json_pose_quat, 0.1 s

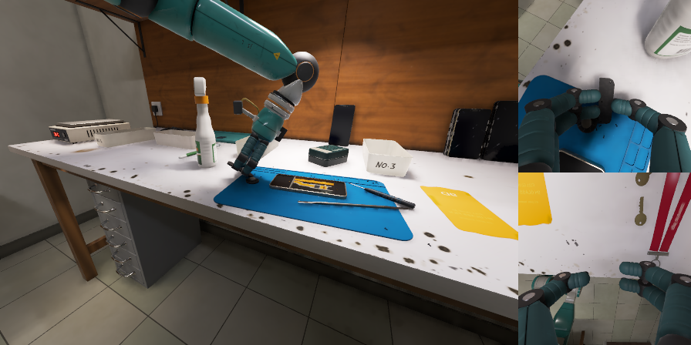R 488 -232 838, 1 -2 -100, 25 -97 3, 35, tips 0 -27 129, 12 26 130, -12 26 130. L 486 324 772, -32 43 -85, 83 56 -3, 12, tips 0 17 129, 12 -13 131, -12 -13 131. Base. Head 34 21. Camera 169 52 921, 77 53 -35, 56 -83 0
{"right": {"position": [0.488, -0.232, 0.838], "rotation": [0.013, 0.992, 0.124, 0.004], "gripper": 0.035, "thumb": [0.000, -0.027, 0.129], "index": [0.012, 0.026, 0.130], "middle": [-0.012, 0.026, 0.130]}, "left": {"position": [0.486, 0.324, 0.772], "rotation": [0.251, -0.455, -0.846, -0.118], "gripper": 0.012, "thumb": [0.000, 0.017, 0.129], "index": [0.012, -0.013, 0.131], "middle": [-0.012, -0.013, 0.131]}, "base": [0.000, 0.000, 0.000], "head": [0.599, 0.361]}

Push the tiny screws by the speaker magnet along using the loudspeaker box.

{"left": {"position": [0.490, 0.325, 0.772], "rotation": [0.244, -0.502, -0.819, -0.133], "gripper": 0.010, "thumb": [0.000, 0.015, 0.129], "index": [0.012, -0.012, 0.130], "middle": [-0.012, -0.012, 0.130]}}
